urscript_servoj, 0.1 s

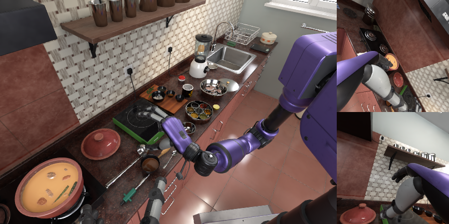R joints -4 11 -24 118 -83 -75 96, 684 -452 1062, 75 -48 -47, 10 -61 79, 149, tips 26 -6 218, 41 170 219, 11 170 219, -17 70 116, -37 69 104. L joints 49 29 -39 118 -127 65 -69, 738 -25 1317, 0 -96 -27, -91 -11 40, 168, tips 26 18 216, 37 -182 218, 7 -183 219, -22 -184 213, -49 -181 180. Torso joints 617. Camera 663 141 1777, -11 -71 -70, -99 11 4
servoj([-0.0739, 0.1949, -0.4112, 2.0644, -1.4450, -1.3103, 1.6840]) # right
rq_move(28) # right
set_thumb([0.026, -0.006, 0.218]) # right
set_index([0.041, 0.170, 0.219]) # right
set_middle([0.011, 0.170, 0.219]) # right
set_ring([-0.017, 0.070, 0.116]) # right
set_little([-0.037, 0.069, 0.104]) # right
servoj([0.8493, 0.5090, -0.6883, 2.0655, -2.2243, 1.1287, -1.2053]) # left
rq_move(0) # left
set_thumb([0.026, 0.018, 0.216]) # left
set_index([0.037, -0.182, 0.218]) # left
set_middle([0.007, -0.183, 0.219]) # left
set_ring([-0.022, -0.184, 0.213]) # left
set_little([-0.049, -0.181, 0.180]) # left
set_torso([0.617])

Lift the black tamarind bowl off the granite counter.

servoj([0.0140, 0.1595, -0.4646, 2.0398, -1.3113, -1.5501, 1.7452]) # right
rq_move(29) # right
set_ring([-0.018, 0.070, 0.115]) # right
servoj([0.8480, 0.5095, -0.6884, 2.0640, -2.2218, 1.1263, -1.2085]) # left
